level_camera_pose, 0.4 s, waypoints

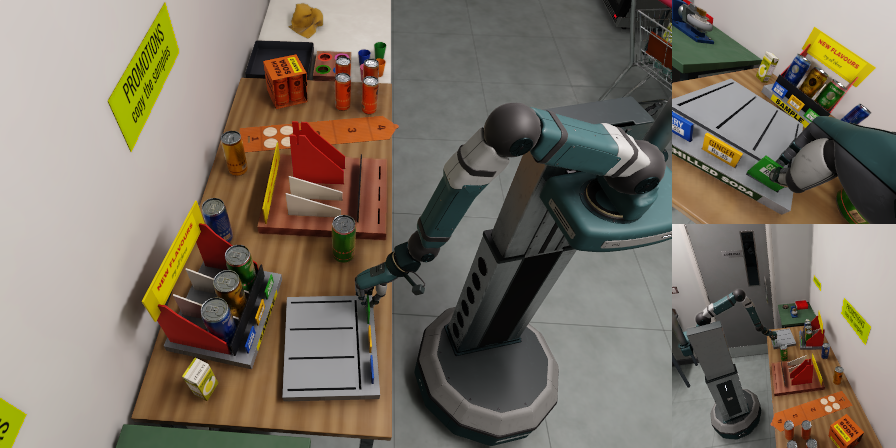R 78 1128 632, -5 98 -17, -100 -4 7, 0, tips 15 38 124, 16 53 126, 7 45 66. Base. Camera 2110, 0 78 62, 100 1 0
R520782408495598483400496507000t500500500i500500500m500500500 B500500500

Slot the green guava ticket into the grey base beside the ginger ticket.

R520784408495598483400496507000t501506498i501493498
